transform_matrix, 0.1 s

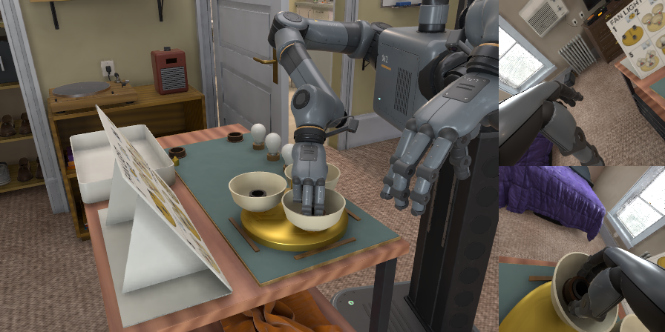R 414 283 76, 1 4 -100, 33 94 4, 44, tips 16 17 124, 26 77 125, 6 77 125, -13 41 58. L 352 573 276, 0 0 -100, -94 -35 1, 96, tips 17 13 122, 29 -106 123, 6 -107 125, -18 -107 121. Camera 630 1011 518, -11 -90 -41, -99 13 -3
right matrix: -0.944 0.329 0.015 0.414 0.329 0.943 0.041 0.283 0.000 0.044 -0.999 0.076; gripper: 0.044; thumb: 0.016 0.017 0.124; index: 0.026 0.077 0.125; middle: 0.006 0.077 0.125; ring: -0.013 0.041 0.058
left matrix: 0.353 -0.936 -0.005 0.352 -0.936 -0.353 -0.005 0.573 0.003 0.006 -1.000 0.276; gripper: 0.096; thumb: 0.017 0.013 0.122; index: 0.029 -0.106 0.123; middle: 0.006 -0.107 0.125; ring: -0.018 -0.107 0.121

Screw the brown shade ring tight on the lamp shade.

right matrix: -0.763 0.645 0.031 0.415 0.646 0.762 0.043 0.286 0.004 0.053 -0.999 0.081; gripper: 0.029; thumb: 0.018 0.037 0.120; index: 0.025 0.069 0.123; middle: 0.006 0.066 0.122; ring: -0.013 0.042 0.057
left matrix: 0.353 -0.936 -0.004 0.352 -0.936 -0.353 -0.004 0.571 0.002 0.005 -1.000 0.277
